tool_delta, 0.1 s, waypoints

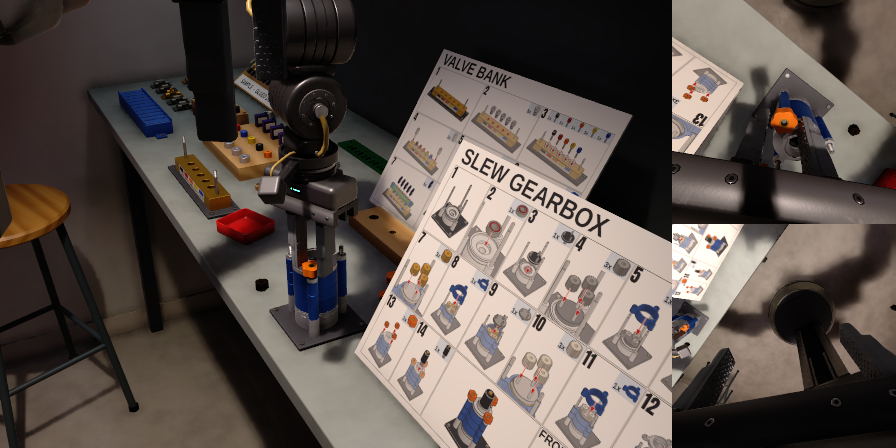R -56 123 424, 0 100 0, -16 0 -99, 110. L -36 448 772, 0 100 0, -77 0 64, 31. Camera 567, -1 46 89, 100 1 0

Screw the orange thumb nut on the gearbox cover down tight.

R500499500500500499500 L501500500500500466500
